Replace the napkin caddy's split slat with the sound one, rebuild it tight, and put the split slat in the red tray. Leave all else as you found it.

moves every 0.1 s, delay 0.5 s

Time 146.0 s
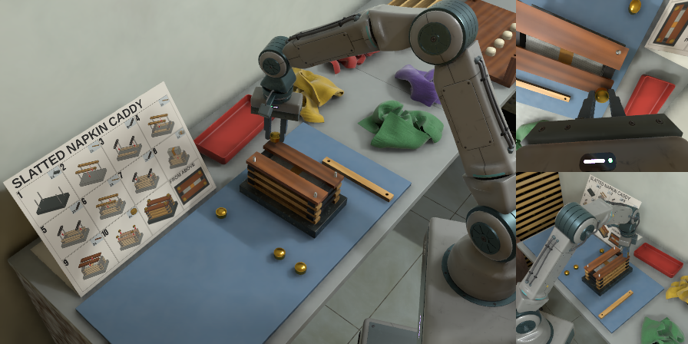C547 R511739501500600500400500503024e582642466

R500490499
R499480497500503500500
R493478485500516500500
R485484471500531500500
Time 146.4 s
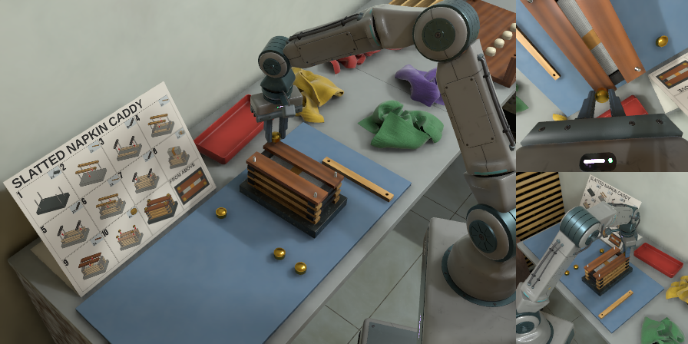C547 R511739501501600500407500464024e583642468

R479492459500539500500
R477499455499542500500
R477506454499543499500
R477510454499544499500
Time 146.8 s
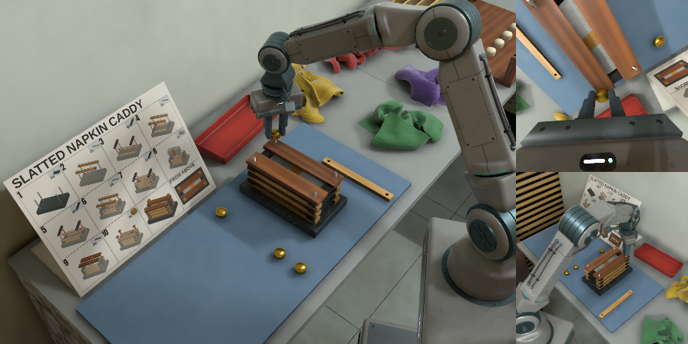C547 R511735500500600500406500466024e584641466

R477515454500544500500
R479520457500544500500
R481528461499544500500
R483535466499544500500
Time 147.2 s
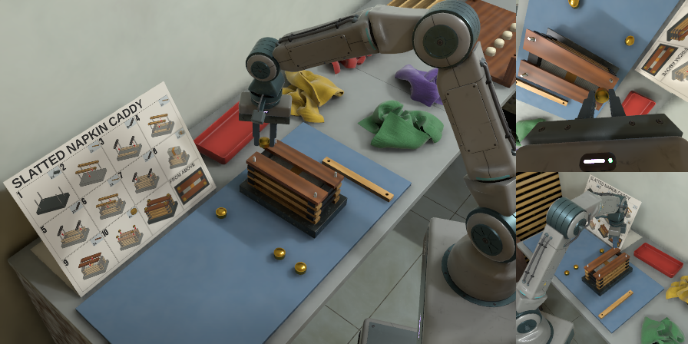C547 R503731485500600500402500518024e579637456

R487541473499543500500
R490545480500543500500
R494544488500540500500
R497540494500534500500
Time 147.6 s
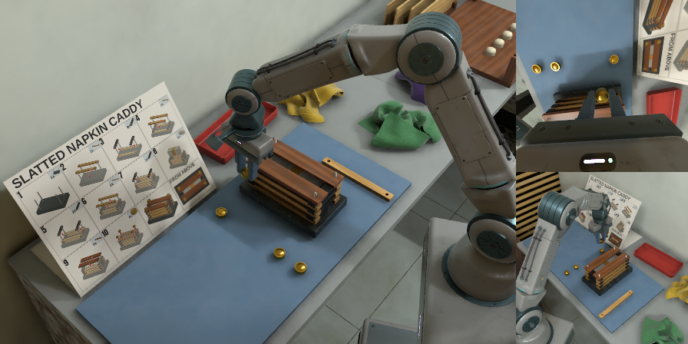C547 R493738464500600500438500578024e566639445

R499530498500521500500
R500520500500509500500
R501510500
hold
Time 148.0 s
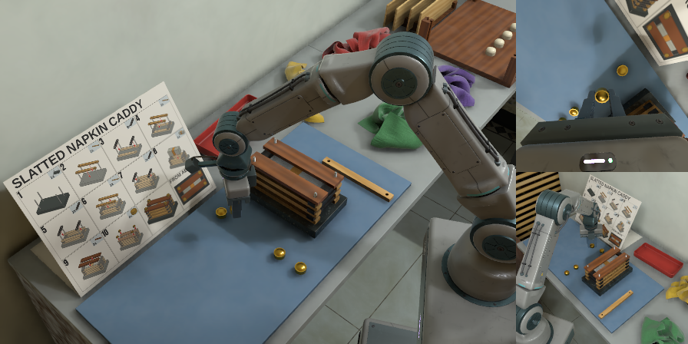C547 R487756454500600500496500600024e555646439

R500500500
hold
R500500500500500500530
hold
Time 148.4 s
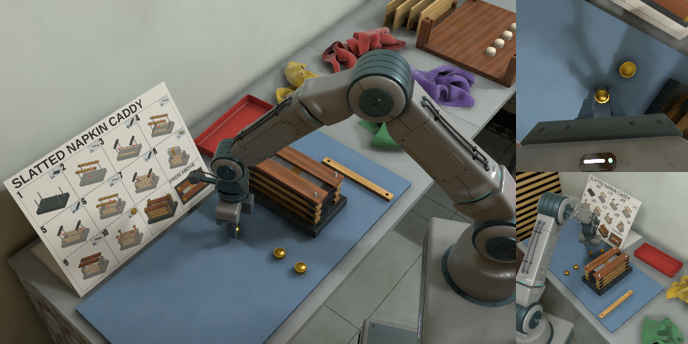C547 R487768453500600500522500597024e550651438

hold
hold
R500498500
R500489501500501500500
R501477501500503500500
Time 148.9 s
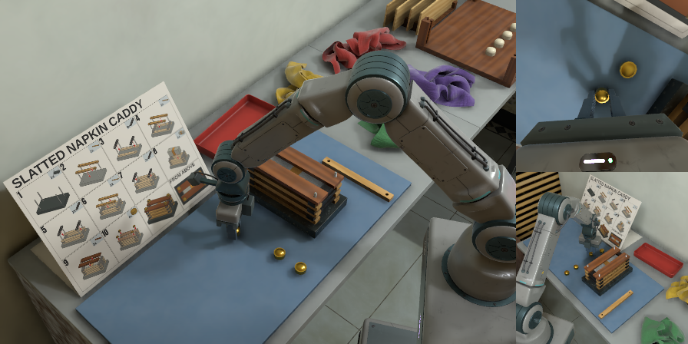C547 R487768453500600500522500597049e550651438

R503464503500505500500
R506456505500507500500
R512454510500509500500
R519456515500509500500
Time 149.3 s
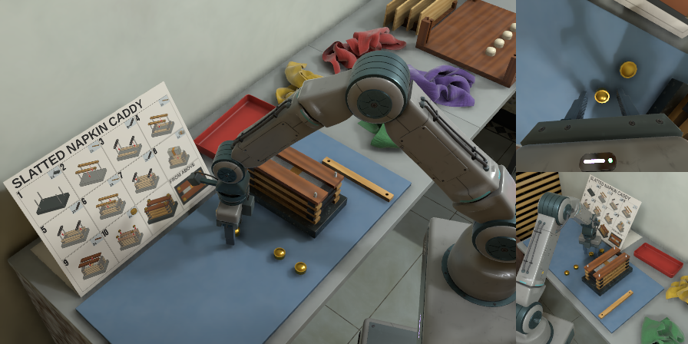C547 R487768453500600500522500597054e550650438

R525462520500509500500
R530468524500509500500
R534475528500509499500
R536481530499509499500
